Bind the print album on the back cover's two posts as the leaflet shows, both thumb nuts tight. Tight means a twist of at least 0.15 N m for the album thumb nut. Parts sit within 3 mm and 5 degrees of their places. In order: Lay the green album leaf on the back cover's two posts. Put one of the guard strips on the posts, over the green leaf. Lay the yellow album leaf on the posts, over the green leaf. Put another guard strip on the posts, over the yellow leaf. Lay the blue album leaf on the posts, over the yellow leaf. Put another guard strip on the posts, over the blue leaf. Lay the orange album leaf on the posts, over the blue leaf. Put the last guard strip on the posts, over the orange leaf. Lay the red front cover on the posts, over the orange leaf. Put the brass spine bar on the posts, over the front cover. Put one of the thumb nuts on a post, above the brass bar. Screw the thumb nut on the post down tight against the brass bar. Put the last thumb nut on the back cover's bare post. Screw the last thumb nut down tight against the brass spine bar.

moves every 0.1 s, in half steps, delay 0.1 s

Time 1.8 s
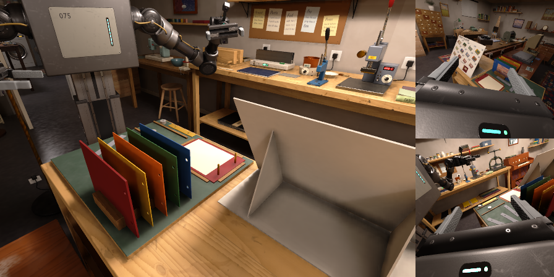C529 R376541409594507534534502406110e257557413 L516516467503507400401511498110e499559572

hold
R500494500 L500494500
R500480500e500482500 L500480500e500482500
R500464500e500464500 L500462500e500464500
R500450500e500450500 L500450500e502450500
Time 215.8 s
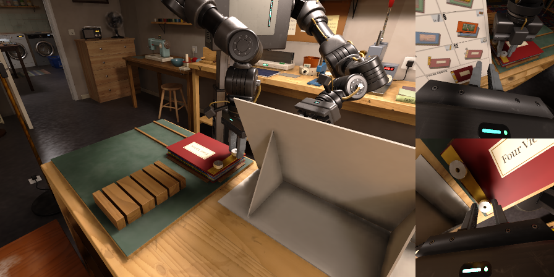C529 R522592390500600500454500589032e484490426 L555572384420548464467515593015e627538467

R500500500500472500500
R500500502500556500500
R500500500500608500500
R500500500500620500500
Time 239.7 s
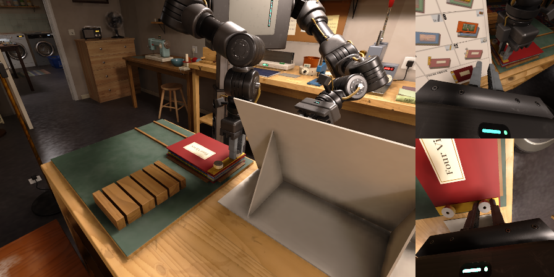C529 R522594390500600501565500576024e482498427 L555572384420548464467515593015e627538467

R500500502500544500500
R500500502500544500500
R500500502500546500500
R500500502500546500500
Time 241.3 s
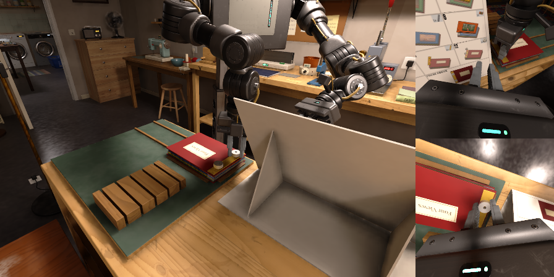C529 R522594390500600501598500478024e480505427 L555572384420548464467515593015e627538467

R500500502500460500510
R502500500500420500507e504476498
R500500500500396500500e508466495
R500498500500394500500
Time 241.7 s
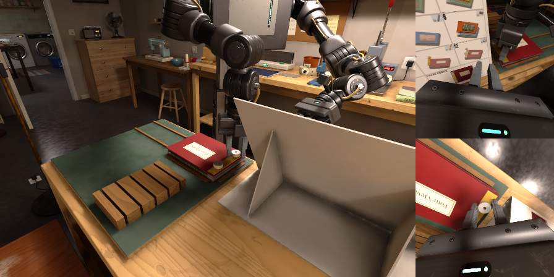C529 R522594390500600501599500512031e480503427 L554572384420548464467515593015e627538467

R500498502500394500500
R500498500500400500500
R500500500500434500500
R500500500500472500500
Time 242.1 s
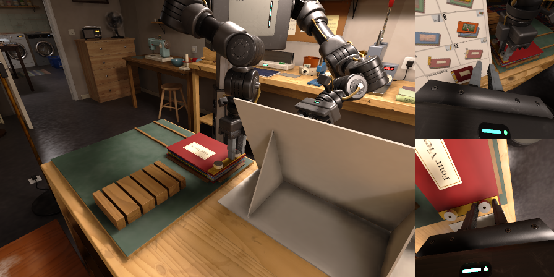C529 R522594390500600501569500572031e482498427 L555572383420548464467515593015e627539467

hold
R500500500500500500484
hold
hold
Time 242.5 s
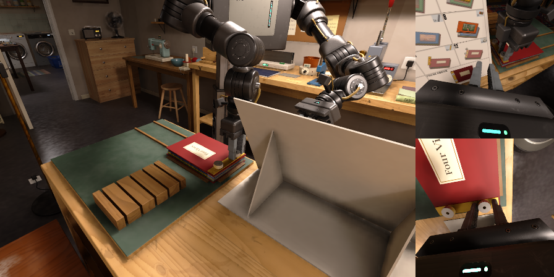C529 R522594390500600501564500576026e482497427 L555572383420548464467515593015e627539467

hold
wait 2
R500500500500518500500
R500500500500534500500
R500500500500544500500
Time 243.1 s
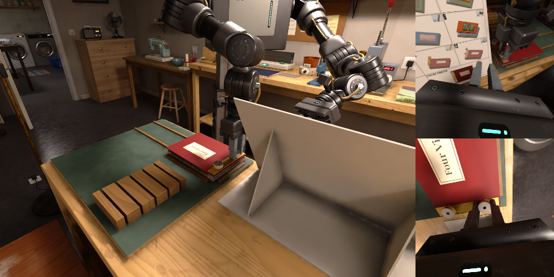C529 R522594390500600501565500576024e482497427 L555572383420548464467515593015e627539467

R500500500500546500500
R500498502500548500500
R500498502500548500500
R500498502500546500500
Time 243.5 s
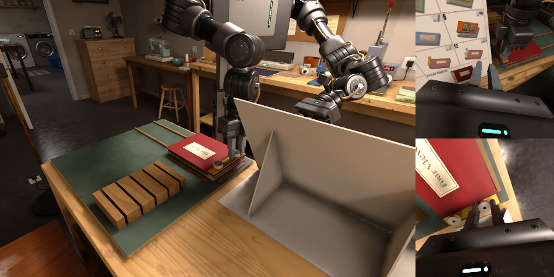C529 R522594390500600501586500550024e481500427 L554572383420548464467515593015e627539467

R500498502500544500500
R500498502500534500500
R500498502500524500500
R500498502500518500500e500496500
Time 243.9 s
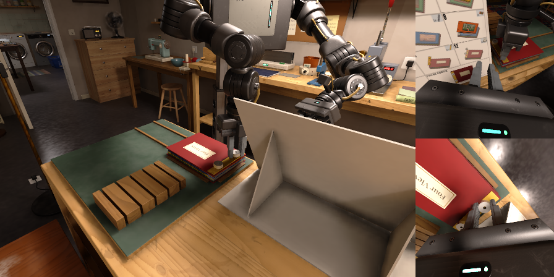C529 R522594390500600501597500524024e480502427 L555572383420548464467515593015e627539467

R500498502500516500500
R500498502500516500500
R500498500500516500500
R500498500500516500500
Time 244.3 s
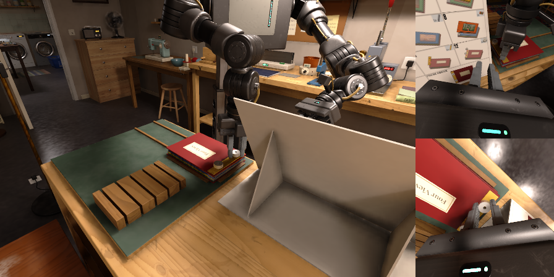C529 R522594390500600501599500514024e480502427 L555572383420548464467515593015e627538467

R500498502500516500500
R500498502500516500500
R500498502500516500500
R500498502500516500500
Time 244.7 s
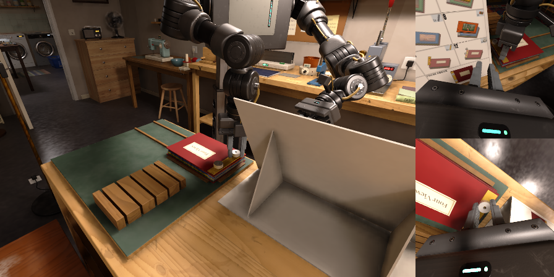C529 R522594390500600501600500504024e480502427 L555572383420548464467515593015e627538467

R500498502500516500500
R500498502500516500500
R500498502500516500500
R500498502500516500500
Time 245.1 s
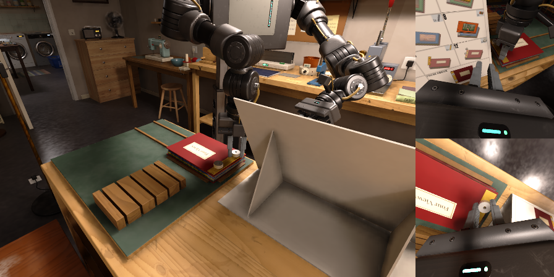C529 R522594390500600501600500493024e480503427 L555572383420548464467515593015e627538467

R500498500500518500500
R500498500500518500500
R500498500500516500500
hold
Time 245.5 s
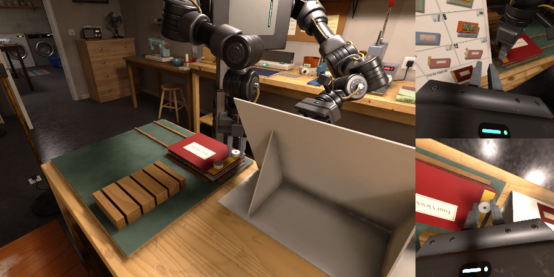C529 R522594390500600501598500482024e480504427 L555572383420548464467515593015e627538467

hold
hold
R500498502500502500500
hold
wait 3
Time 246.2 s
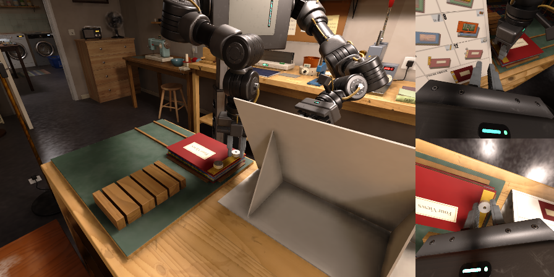C529 R522594390500600501598500478024e480504427 L555572383420548464467515593015e627538467

R502498500500460500510
R502498500500420500507
R500498500500396500500e506474496
R500498500500394500500
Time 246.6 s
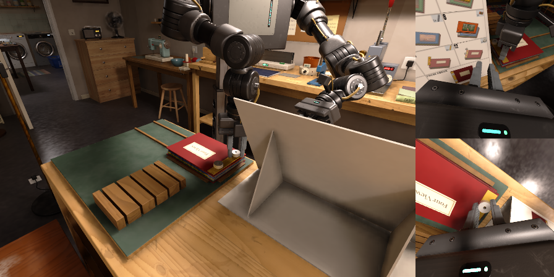C529 R522594390500600501599500512032e480503427 L554572384420548464467515593015e627538467

R500500500500392500500
R500500502500398500500
R498500500500434500500
hold
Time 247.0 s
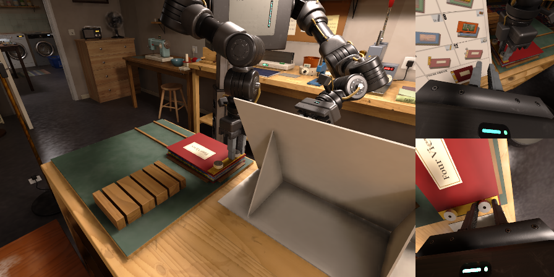C529 R522594390500600501569500573031e482498427 L555572383420548464467515593015e627539467

R500500500
R502500502500500500484
hold
hold
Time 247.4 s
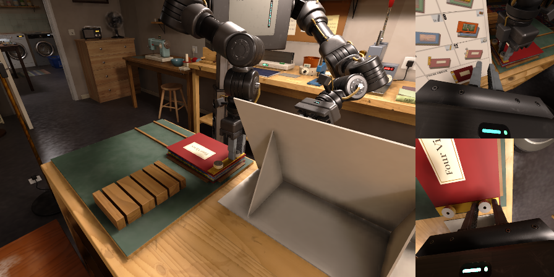C529 R522594390500600501564500577026e482498427 L555572383420548464467515593015e627539467

R500500500
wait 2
R500500500500518500500
R500500500500536500500
R500500500500546500500e500502500
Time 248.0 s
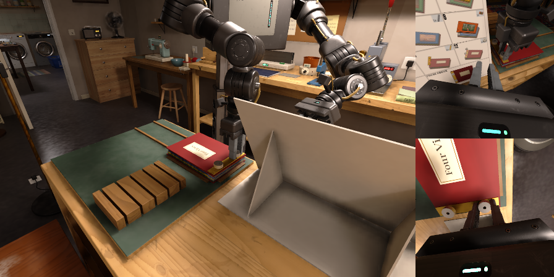C529 R522594390500600501567500575025e482498427 L555572384420548464467515593015e627539467

R500500500500544500500
R500500500500536500500
R500500500500526500500
R500500500500518500500
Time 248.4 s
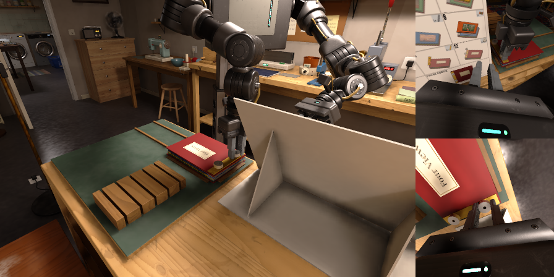C529 R522594390500600501585500553025e482499427 L555572384420548464467515593015e627538467

R500500500500500500500
hold
hold
hold
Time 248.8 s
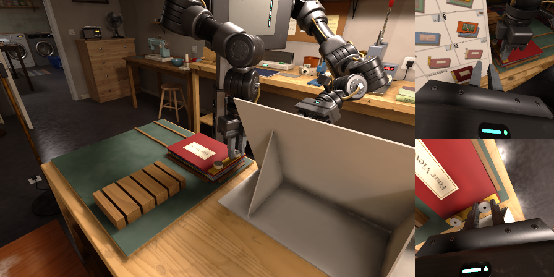C529 R522594390500600501587500549025e481499427 L555572384420548464467515593015e627538467

hold
R500500500500518500500
R500500500500538500500
R500500500500552500500
R500500502500556500500
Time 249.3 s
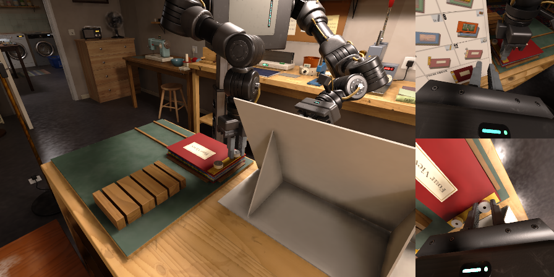C529 R522594390500600501592500539025e481500427 L555572384420548464467515593015e627538467

R500500502500556500500
R500500502500556500500
R500500502500556500500
R500500500500552500500
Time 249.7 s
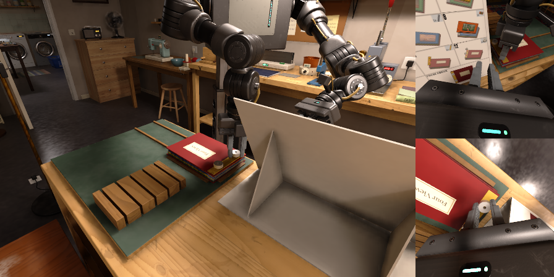C529 R522594390500600501600500508024e481503427 L554572383420548464467515593015e627538467

R500500500500534500500
hold
R500500500500504500500
hold
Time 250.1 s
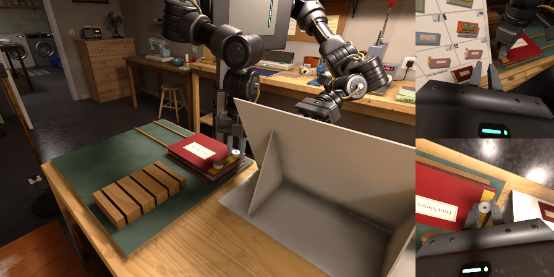C529 R522594390500600501598500480024e480504427 L555572384420548464467515593015e627538467

hold
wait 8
R500500500500470500510e502486498
R500500500500438500507
R500500502500418500500
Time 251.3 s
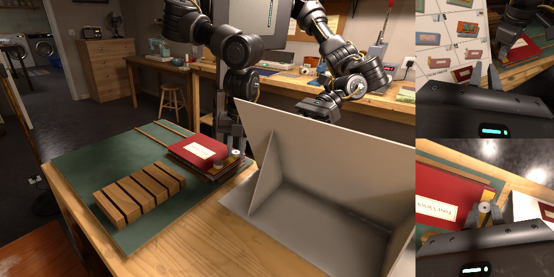C529 R522594390500600501599500485024e480503427 L554572384420548464467515593015e627538467

R500500502500416500500
R500498500500416500500
R500498500500422500500
R500500500500448500500
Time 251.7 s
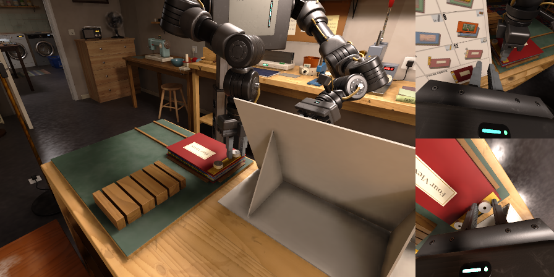C529 R522594390500600501592500540031e481500427 L555572383420548464467515593015e627539467

R500500500
hold
R500498500500500500484
hold
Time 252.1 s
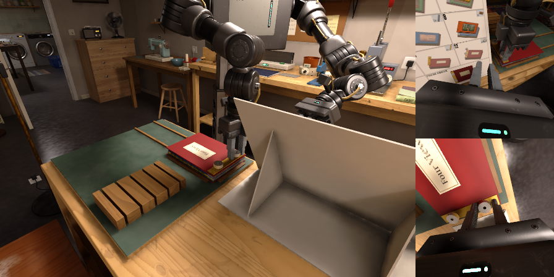C529 R522594390500600501580500560031e481499427 L555572383420548464467515593015e627539467

hold
R500500500
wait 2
R500500500500520500500
R500500500500540500500e500502500
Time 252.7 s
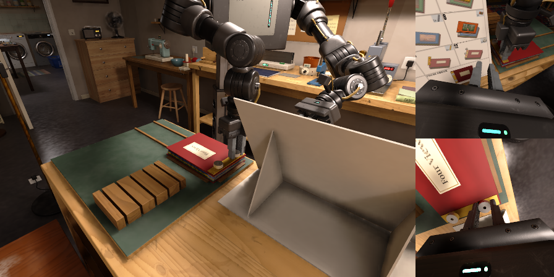C529 R522594390500600501580500560025e482499427 L555572384420548464467515593015e627538467

R500500500500552500500
R500500502500552500500
R500500502500552500500
R500500502500552500500
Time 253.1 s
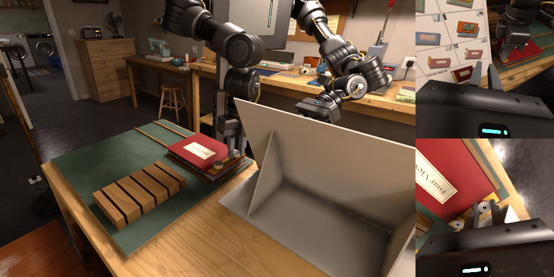C529 R522594390500600501594500535024e481500427 L555572383420548464467515593015e627538467

R500500502500552500500
R500500500500550500500
R500500500500540500500
R500500500500528500500
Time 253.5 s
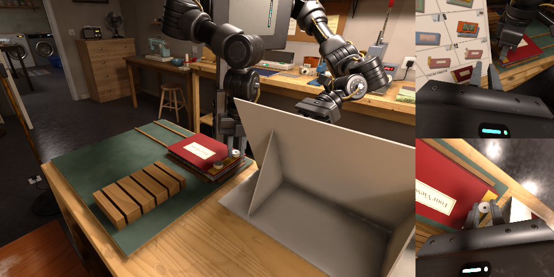C529 R522594390500600501600500501024e481503427 L555572383420548464467515593015e627538467

R500500500500520500500
R500500500500520500500
R500500500500520500500
R502500500500518500500
